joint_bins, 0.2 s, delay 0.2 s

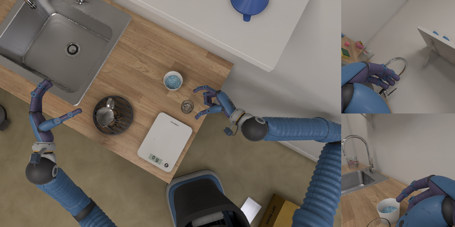R joints 73 52 -52 132 -137 63 -76, 660 -72 141, 27 76 -60, 96 -20 18, 59, tips 15 -10 142, 15 93 142, 6 34 80, -9 31 70. L joints 50 35 5 116 49 -63 94, 770 358 330, 56 -83 3, -83 -56 -2, 116, tips 15 27 139, 23 -111 142, 6 -111 142, -11 -111 137. Torso joints 250. Camera 531 71 1039, 13 -3 -99, -28 -96 0

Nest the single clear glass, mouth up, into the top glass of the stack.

137 138 131 127 145 126 123 129 128 128 128 128 128 128 128 128 128 128 128 128 129 128 128 128 128 128 128 255 128 128 128 128 128 128 128 128 128 128 128 128 127
